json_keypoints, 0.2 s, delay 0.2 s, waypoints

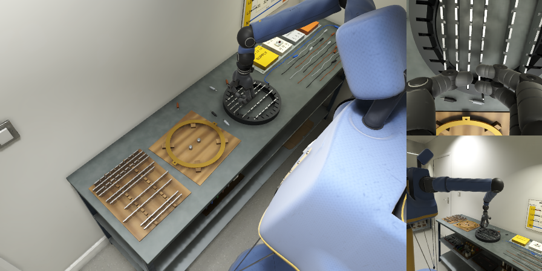R 642 -437 74, 1 -1 -100, -100 3 -1, 3, tips 0 -14 159, 15 12 160, -15 12 160. Camera 45 555 1233, 40 -47 -79, -76 -65 0
{"arm": {"points": [640.8, -436.7, 193.9, 653.1, -437.8, 74.0, 630.4, -437.0, 73.8], "thumb": [0.0, -13.7, 158.8], "index": [15.2, 11.5, 159.6], "middle": [-15.2, 11.7, 159.6]}}

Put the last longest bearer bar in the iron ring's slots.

{"arm": {"points": [673.7, -290.3, 195.1, 685.9, -291.4, 75.2, 663.2, -290.4, 75.0], "thumb": [0.0, -13.8, 159.0], "index": [15.2, 11.3, 159.5], "middle": [-15.2, 11.3, 159.6]}}
